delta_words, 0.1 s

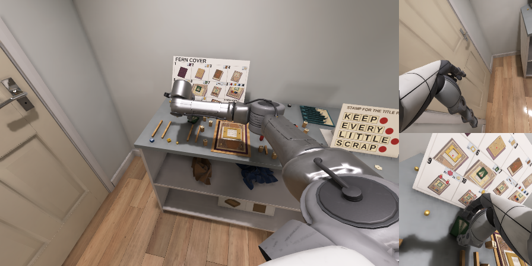R -34 506 713, 1 100 2, 47 -3 88, 48, tips 13 19 134, 26 83 136, 7 83 135, -11 43 71. L -615 235 -1, 0 100 0, 48 0 -88, 104, tips 9 10 133, 25 -112 135, 7 -113 135, -11 -113 131. Base. Head -29 41. Camera 536, 0 66 75, 100 0 0

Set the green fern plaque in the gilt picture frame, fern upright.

R down 6 away 1 tipleft 1 open 1t500500500i500499500m500500500r500500500 L right 0 tipaway 0 B500500500
